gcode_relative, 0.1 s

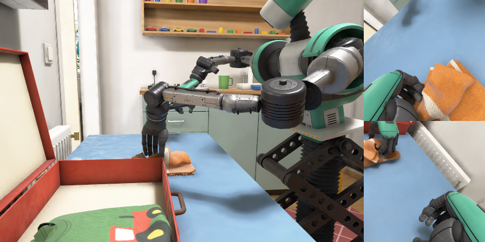R 453 -223 150, -1 0 -100, 94 34 -1, 28, tips 15 25 124, 21 68 125, 4 69 125, -13 69 122, -27 71 109. L 580 88 40, 0 14 -99, -4 99 14, 42, tips 15 -18 124, 21 -75 126, 4 -75 125, -12 -76 122, -28 -77 109. Base. Camera 630 948 304, -13 -98 -17, -99 13 1

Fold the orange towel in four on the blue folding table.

T1 G91 G1 X0.0 Y0.0 Z0.0 A0.0 B0.0 C0.0 S27.9
T2 G91 G1 X-0.6 Y5.3 Z0.8 A0.0 B0.0 C0.0 S41.9
T2 M100 (index) -0.2 0.4 -1.2
